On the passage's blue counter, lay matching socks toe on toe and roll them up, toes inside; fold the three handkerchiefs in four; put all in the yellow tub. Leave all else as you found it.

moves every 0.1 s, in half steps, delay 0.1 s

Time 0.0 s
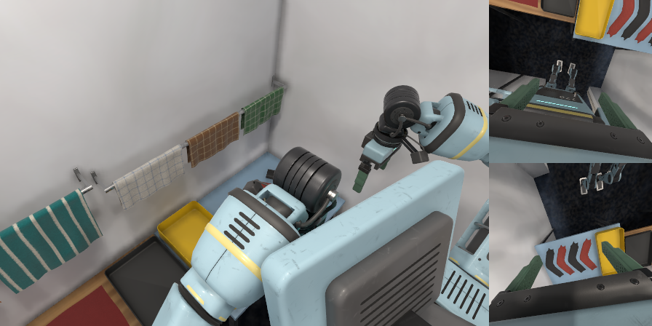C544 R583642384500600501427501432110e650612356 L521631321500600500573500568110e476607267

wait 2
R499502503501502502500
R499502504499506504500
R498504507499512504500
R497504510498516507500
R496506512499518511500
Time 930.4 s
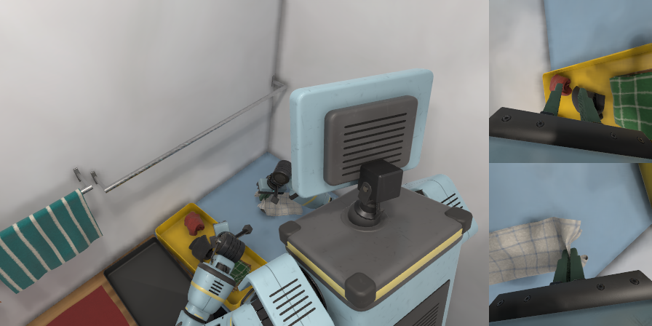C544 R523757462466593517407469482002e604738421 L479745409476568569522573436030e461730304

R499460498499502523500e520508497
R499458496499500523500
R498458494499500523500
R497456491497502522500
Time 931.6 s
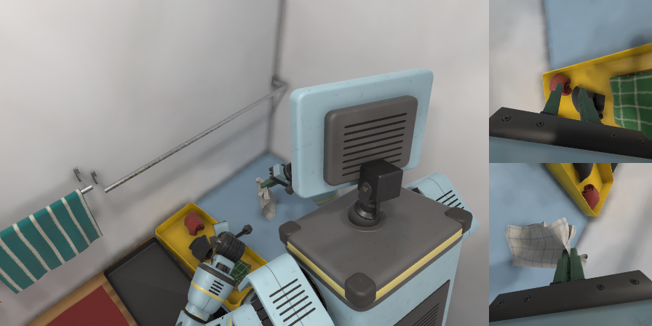C544 R522728453430570515429431486002e608743416 L479745409476568569522573436030e461730304

R468470486498500507500
R458474489499500504500
R453478493499500504500
R458480495500500506500
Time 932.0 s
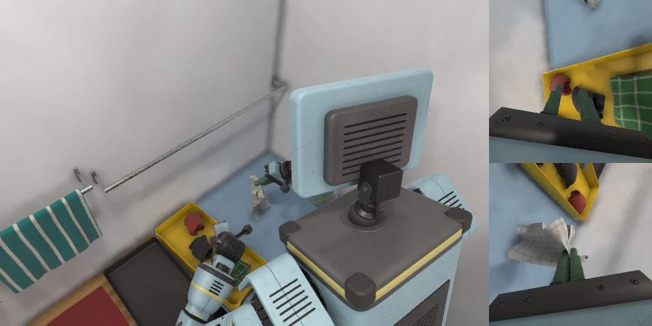C544 R514722450426566514432427487002e602741415 L479745409476568569522573436030e461730304

R470486498499500504500
R485494499
hold
R500500500501500502500
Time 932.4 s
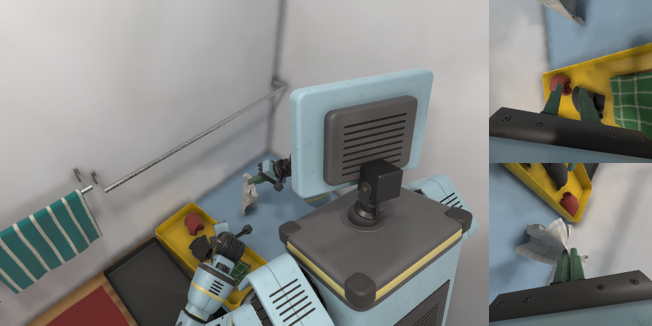C544 R509719450425565513434426487002e597739416 L479745409476568569522573436030e461730304

hold
hold
hold
hold
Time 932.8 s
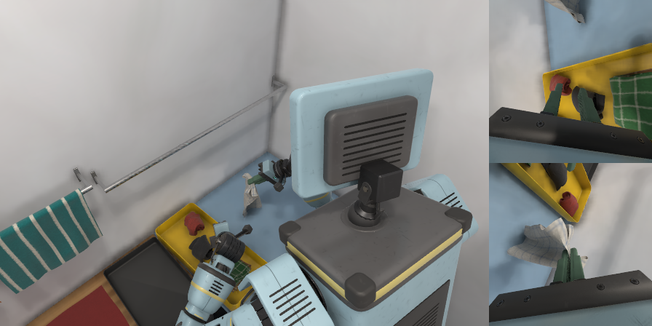C544 R509719450424564513435425487002e597739415 L479745409476568569522573436030e461730304

hold
hold
hold
R501496502496494499500
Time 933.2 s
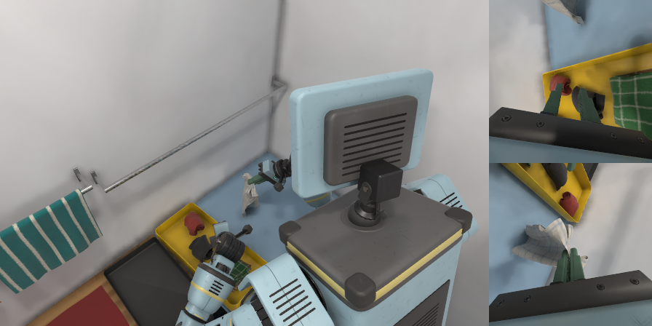C544 R509719450424564513435425487002e597739415 L479745409476568569522573436030e461730304

R501492502491490499500
R501488502489488498500
R501488502489488498500
R500488500490488497500
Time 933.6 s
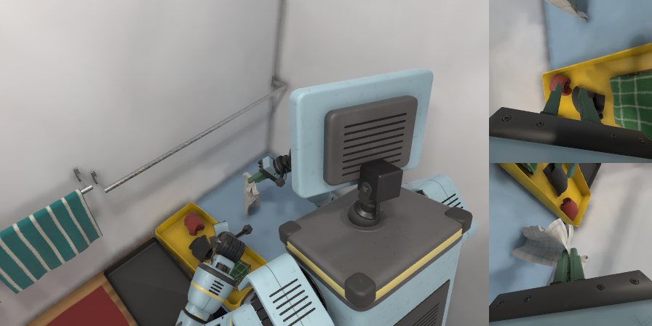C544 R509718450424565504435425487002e596737418 L479745409476568569522573436030e461730304

R501488502491490499500
R501488502491490499500
R501488502491490499500
R500492500493492498500
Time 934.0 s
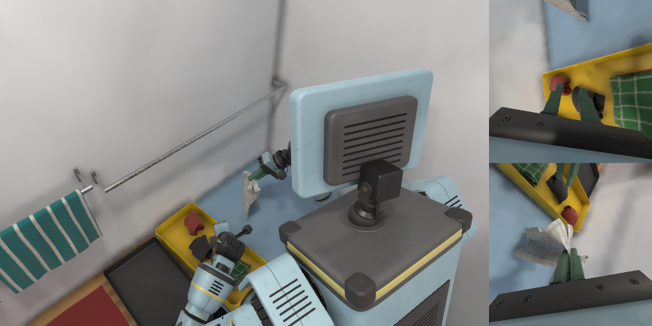C544 R509715451425566494435425487002e593734421 L479745409476568569522573436030e461730304

hold
R500500500500500500500
hold
hold
